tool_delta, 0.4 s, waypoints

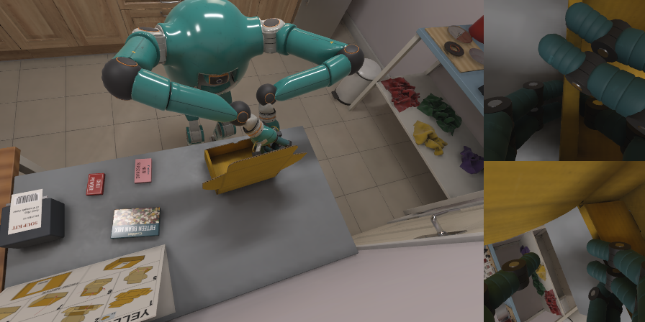R 245 688 351, 74 64 -19, -62 77 16, 43, tips 0 -32 146, 12 29 146, -12 29 147. L 220 769 386, 21 84 -51, -93 2 -36, 4, tips 0 14 143, 12 -7 145, -12 -7 145. Base. Camera 798, 14 90 41, 99 -15 0

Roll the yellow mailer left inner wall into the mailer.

R502503501499500501527i500525501m500529499 L501501502500500500503t500502500i500498500m500498500 B500500500
